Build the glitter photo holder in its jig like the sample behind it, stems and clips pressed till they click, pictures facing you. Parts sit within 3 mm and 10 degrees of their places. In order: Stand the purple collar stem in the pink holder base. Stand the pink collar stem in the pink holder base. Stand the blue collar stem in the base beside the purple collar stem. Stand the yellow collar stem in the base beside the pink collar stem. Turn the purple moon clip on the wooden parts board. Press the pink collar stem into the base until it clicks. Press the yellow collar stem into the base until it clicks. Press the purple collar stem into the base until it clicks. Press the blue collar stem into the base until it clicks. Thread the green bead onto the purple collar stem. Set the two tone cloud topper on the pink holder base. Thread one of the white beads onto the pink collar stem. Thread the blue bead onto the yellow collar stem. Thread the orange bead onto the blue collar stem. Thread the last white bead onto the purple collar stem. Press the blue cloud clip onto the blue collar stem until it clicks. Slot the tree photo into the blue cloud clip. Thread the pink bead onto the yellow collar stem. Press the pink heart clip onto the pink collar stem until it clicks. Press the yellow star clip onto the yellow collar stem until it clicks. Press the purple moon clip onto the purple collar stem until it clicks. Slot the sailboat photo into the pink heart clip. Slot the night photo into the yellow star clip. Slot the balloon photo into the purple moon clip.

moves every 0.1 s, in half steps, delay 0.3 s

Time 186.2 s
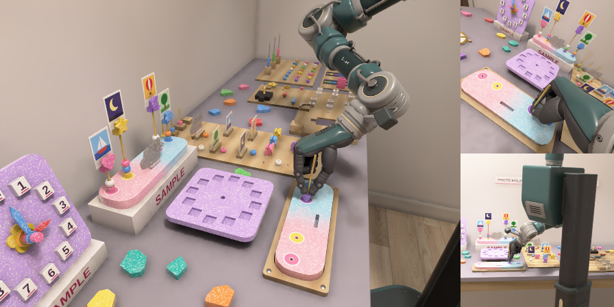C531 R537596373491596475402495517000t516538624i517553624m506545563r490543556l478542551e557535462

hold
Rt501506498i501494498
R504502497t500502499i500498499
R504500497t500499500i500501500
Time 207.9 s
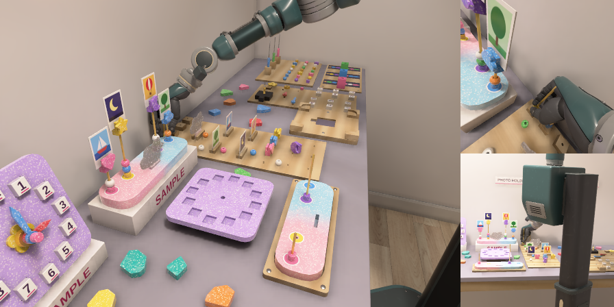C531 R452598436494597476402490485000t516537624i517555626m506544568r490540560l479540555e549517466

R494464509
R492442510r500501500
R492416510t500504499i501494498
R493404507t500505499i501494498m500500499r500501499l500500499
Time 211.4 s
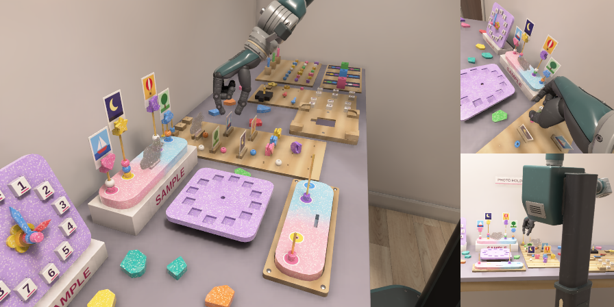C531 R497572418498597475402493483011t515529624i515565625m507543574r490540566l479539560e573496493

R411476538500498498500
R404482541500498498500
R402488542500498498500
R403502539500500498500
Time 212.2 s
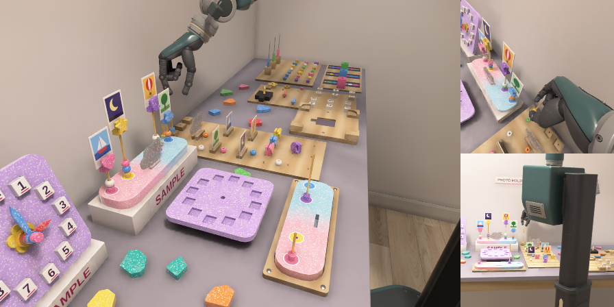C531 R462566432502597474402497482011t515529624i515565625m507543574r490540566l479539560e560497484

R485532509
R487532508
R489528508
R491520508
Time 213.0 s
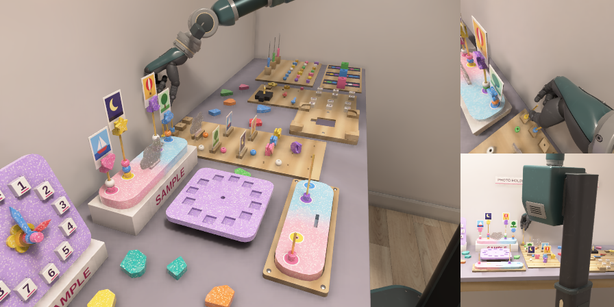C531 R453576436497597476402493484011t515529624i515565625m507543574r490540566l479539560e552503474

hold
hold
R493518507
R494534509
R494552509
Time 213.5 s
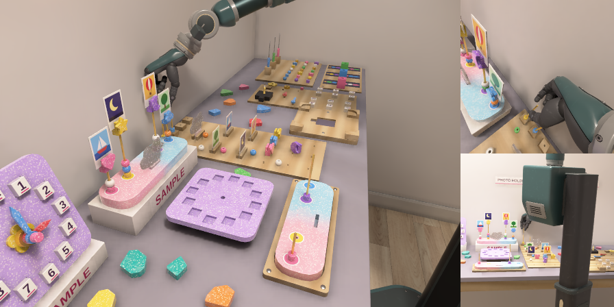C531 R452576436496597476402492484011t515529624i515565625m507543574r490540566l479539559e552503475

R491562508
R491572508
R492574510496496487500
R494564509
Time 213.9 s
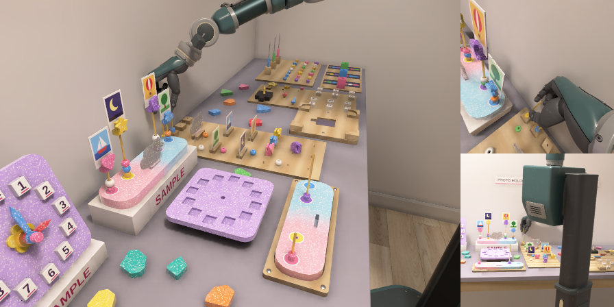C531 R452581436495597476402491484011t515529624i515565625m507543574r490540566l479539559e551506473

R494550509
R494532509
R494520509
hold
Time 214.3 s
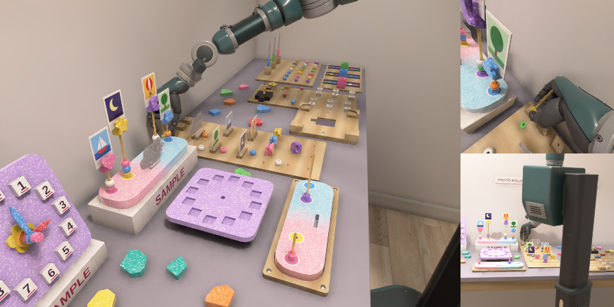C531 R452595436495597476402491485011t515529624i515565625m507543574r490541566l479539559e550515468

R494506509
Rr501500500l500500501
hold
Rt500502500i500498500
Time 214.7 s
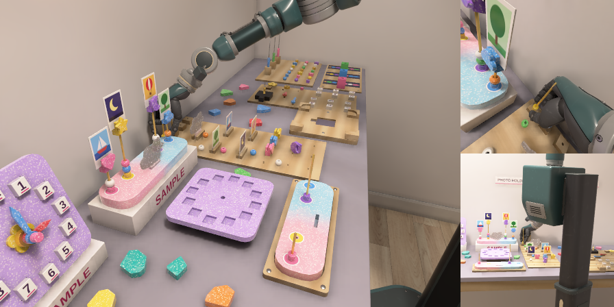C531 R452599436494597476402491485011t515529624i515565625m507543574r490541566l479539559e550518466

Rt500505500i500496500r499500500l500500499
hold
Rt500504500i500496500
Rt500504500i500496500
Rt500504500i500496500
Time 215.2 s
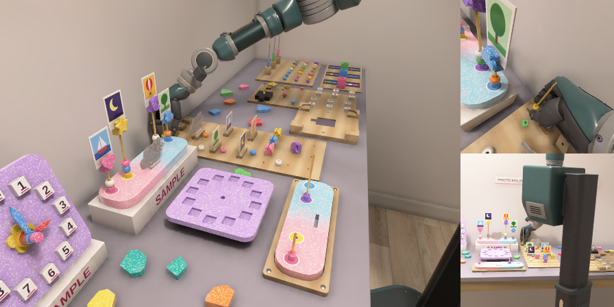C531 R452599436494597476402491485006t515532624i515563625m507543574r490541566l478539560e550518466

Rt500504500i500499500
Rt501502499i501496499r500500499
Rt501506497i502492497m500500498r500500497l501500498
Rt501509497i502489497m500500497
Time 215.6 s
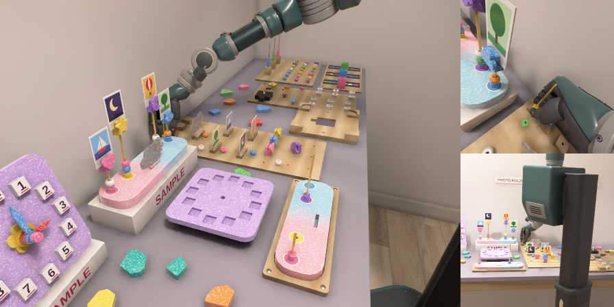C531 R452599436494597476402491485002t515535624i515560626m507543574r490540566l478539560e550518466

Rm500500497r500500497l501500497
Ri501491497m500500497r500500497
Rm500500497l501500498
Rm500500497r500500497l501500498
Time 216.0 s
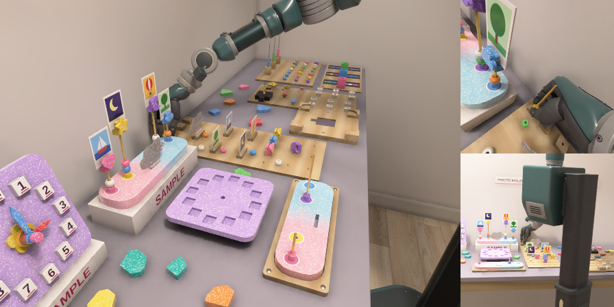C531 R452599436494597476402491485000t515536624i516558625m507543572r490540564l479540558e550518466

Rm500500497l500500498
Rt501507498i501493498
R497502507496502489500t500502499i500498499m500500501r500500501l500500501
R501502504495510495500t500499500i500501500e499484508
R505500503493512495500t500499500i500501500
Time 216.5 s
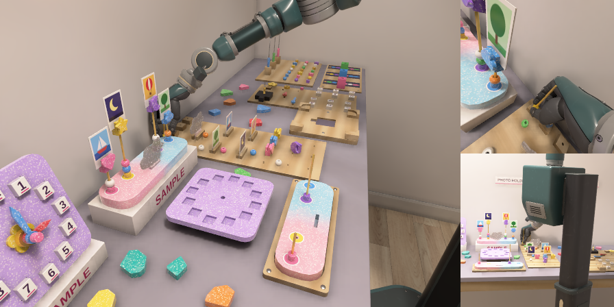C531 R452599436494597476402491485000t515536624i516558625m507544568r490540561l479540555e550518466

R507494503495510493500t500499500i500502500
R506486501497506492500t500498500i500503500
R506478501497506494500t499495500i499505500m500500501r500500501
R508464501497508494500m500500502r500500502l500500502
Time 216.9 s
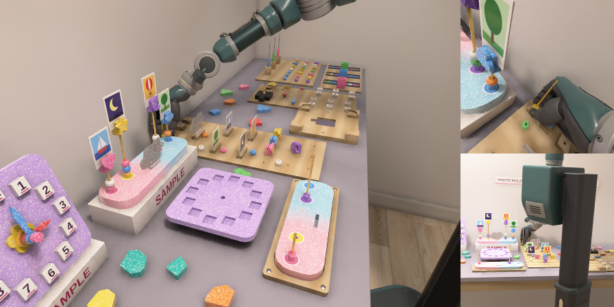C531 R451599436491597476401489491002t515534624i516559625m507544569r490540562l479540556e549514468

R512454498497512496500t500497500m500499503r500500503
R513446496497518496500m500499503r500500503e497442517
R513446494499520496500m500500502r500500503l500500501e501450516
R511462494499514496500m500501502e504474511
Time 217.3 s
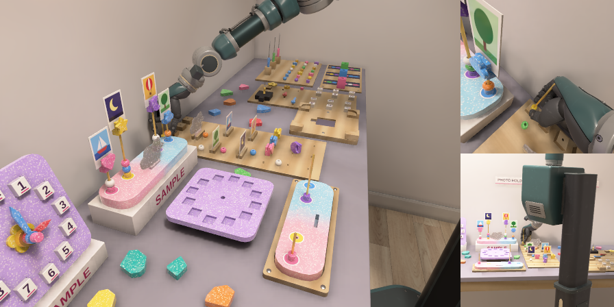C531 R452597437492597475400491497009t515530624i516563625m507544570r490540562l479540557e549510469

Rr500500501e503492504
Rl501499501
hold
hold
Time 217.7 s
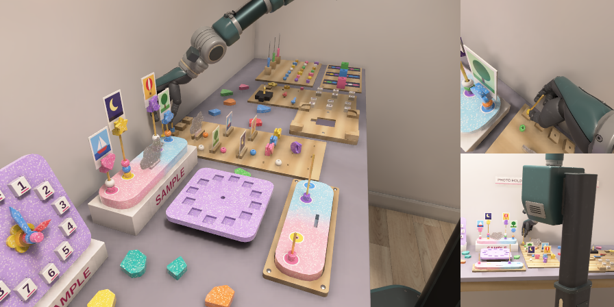C531 R452587437491596475401493509010t515529624i515565625m507543573r490540566l478540559e549500473

hold
R507496495
R507496495
hold
hold
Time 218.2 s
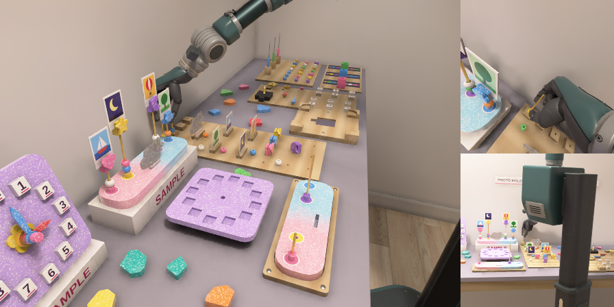C531 R453587437491596475401494509010t515529624i515565625m507544574r490540566l479539560e549500473

R506492501504502501500
R507484507506504499500
R509482519510504498500
R511486529513506496500
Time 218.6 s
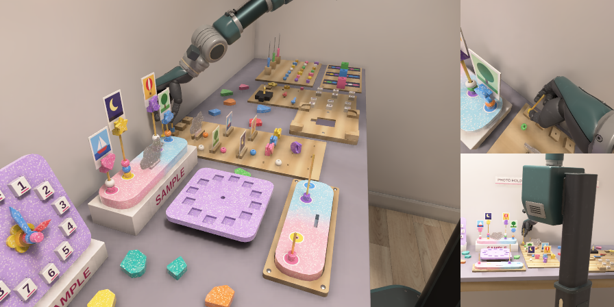C531 R453586436492596475401494509010t515529624i515565625m507544574r490540566l479539560e549500473

R512494532517508495500
R509498531515508495500
R508504525511506496500
R507506519510504496500
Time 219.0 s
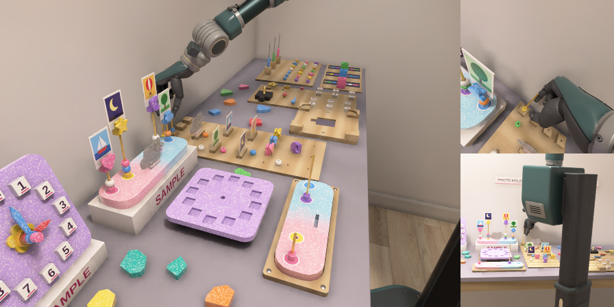C531 R454584441492598482401494512010t515529624i515565625m507544574r490540566l479539560e551498475

R508510511508502497500
R505510503504502499500
R504506499502502500500
hold
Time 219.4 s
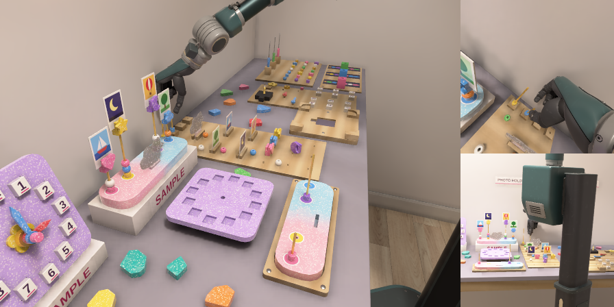C531 R455584447495599491401496516010t515529624i515565625m507544574r490540566l479539560e551498475

hold
hold
hold
R502498500
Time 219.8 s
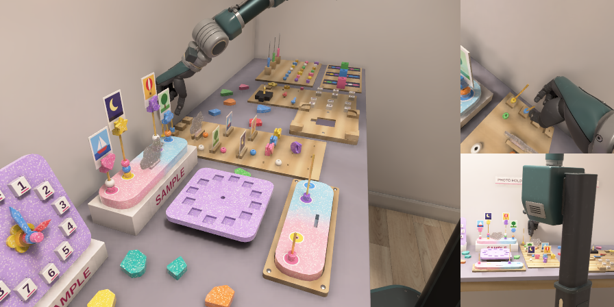C531 R456586448495600493402497517010t515529624i515565625m507544574r490540566l479539560e551498475

hold
R502498500
hold
hold
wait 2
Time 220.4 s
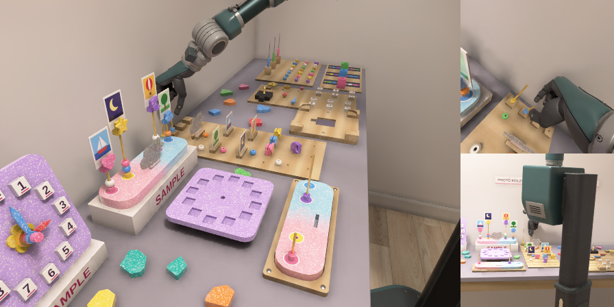C531 R455586448495600493402497517010t515529624i515565625m507544574r490540566l479539560e551498475

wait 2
R504508497
R504520497
R504536497500498500500
R502544498
R502542498e486522478
R504534499e489516482
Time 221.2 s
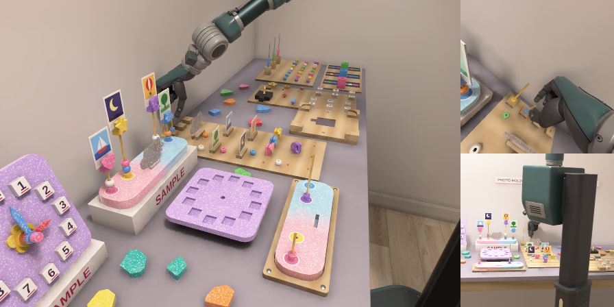C531 R455589448495600493402497517010t515529624i515565625m507544574r490540566l479539560e550499474

R504522497
R504512499
hold
hold
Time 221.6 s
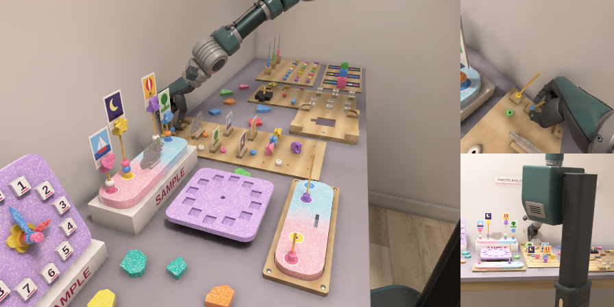C531 R455598448496600493401497516010t515529624i515565625m507544574r490540566l479539560e548503471

R504498497
hold
Rt500502500i500498500
Rt500505500i500495500
hold
Rt500504500i501495500
Rt500504500i501495500
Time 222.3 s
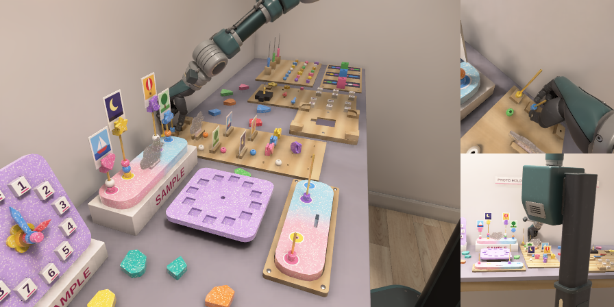C531 R455599448496600493401497516010t515529624i515565625m507544574r490540566l479539560e548504470

Rt500501500i500498500
Rt500505498i500495498m500500499r500500499l500500499
Rt501509497i501491496m500500497r500500497l500500497
Rt501510497l501500497
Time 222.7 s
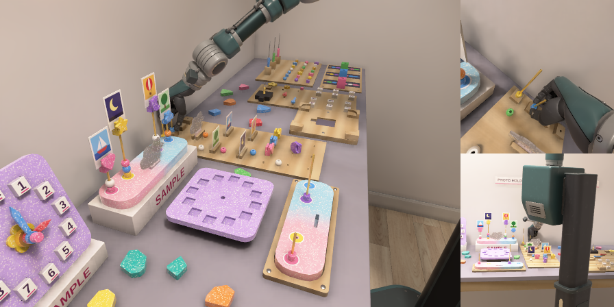C531 R455599448496600493401497516003t515533625i516559626m507544574r490540566l479539560e548504470

Rt501510497i502491497m500500497r500500497
Rm500500497r500500497l501501497
Rm500500497r500500497
Rm500500497r500500497l500500498
